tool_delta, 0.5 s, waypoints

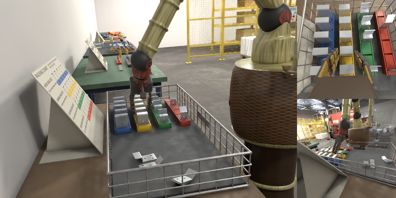R -61 401 1095, -8 87 49, 99 0 16, 58. Base. Camera 500, -2 31 95, 100 6 0

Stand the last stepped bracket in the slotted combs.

R504499476500499494500 B500500500
